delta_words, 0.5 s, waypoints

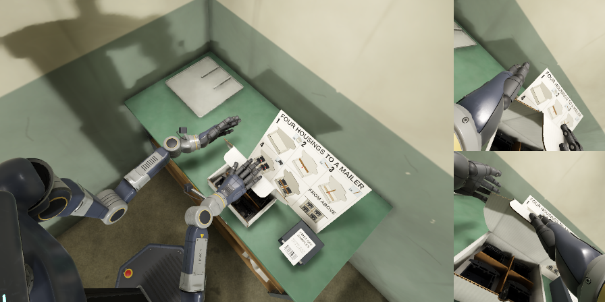R 64 932 347, 37 85 37, 60 -53 60, 30, tips 55 104 74, 27 145 95, 4 153 102, -18 145 97, -40 124 84. L 46 880 504, 93 3 -36, -35 -5 -93, 28, tips 56 -104 74, 27 -143 97, 5 -150 106, -17 -145 98, -40 -121 88. Base. Camera 1906, 2 89 46, 100 -2 0

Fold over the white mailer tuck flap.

R left 37 down 26 near 32 tipnear 1 ccw 1 close 1t502499501i500497504r500499501l500497503 L right 0 tipaway 0 close 1t500500500i500500500m500497496r500500500l500498497 B499500500
